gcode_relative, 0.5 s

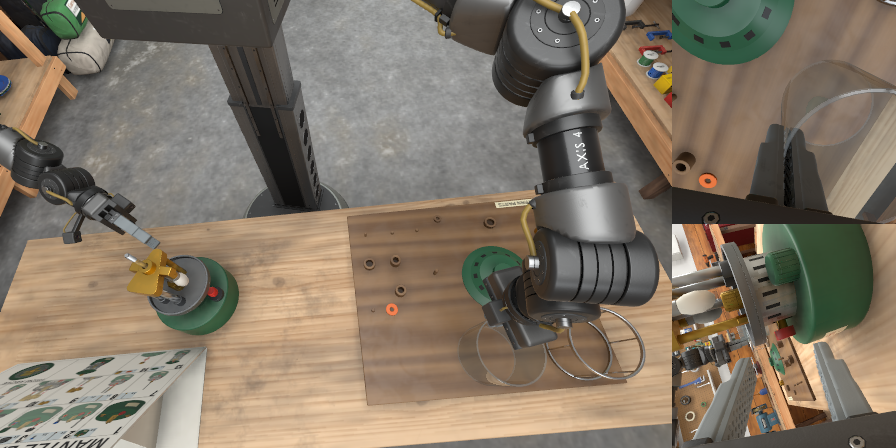R 452 -73 121, 35 88 -31, -12 -29 -95, 46. L 503 632 127, -1 0 -100, 92 40 -1, 3. Base. Camera 651 413 735, -43 -13 -89, -17 98 -6

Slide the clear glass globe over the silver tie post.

T2 G91 G1 X-1.5 Y-86.0 Z57.9 A0.2 B0.0 C-9.0 S0.0
